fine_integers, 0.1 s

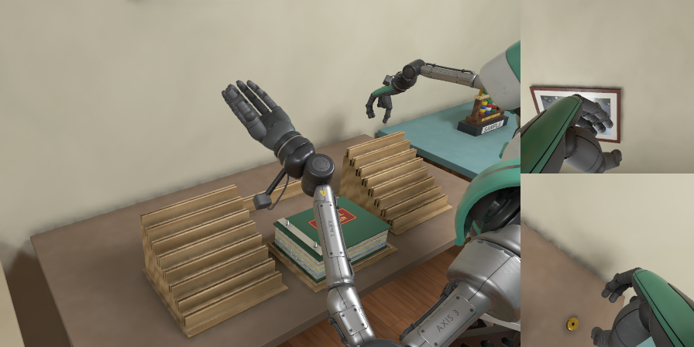R 543 -626 155, -1 1 -100, 93 -37 -2, 46, tips 15 17 124, 23 77 125, 6 78 125, -10 40 66, -21 39 60. L 558 232 470, 65 23 73, -62 71 33, 34, tips 15 -22 125, 21 -71 125, 4 -72 126, -13 -72 121, -28 -74 110. Base. Camera 84 864 738, 47 -74 -48, -84 -55 2
54305,-62642,15535,-25918,-17531,131,4588,1516,1654,12387,2339,7715,12501,613,7768,12493,-998,4006,6580,-2143,3888,5958,55817,23200,46970,594,7742,7957,3414,1488,-2233,12477,2088,-7121,12533,418,-7174,12559,-1268,-7200,12124,-2760,-7368,10963,0,0,0

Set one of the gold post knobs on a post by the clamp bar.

54234,-62557,9892,-25974,-17532,115,4625,1536,1624,12377,2337,7730,12503,610,7783,12497,-1010,4011,6566,-2119,3890,5964,55802,23240,46971,587,7737,7956,3399,1497,-2245,12477,2090,-7109,12532,417,-7259,12556,-1266,-7204,12121,-2764,-7381,10963,-2,-1,1
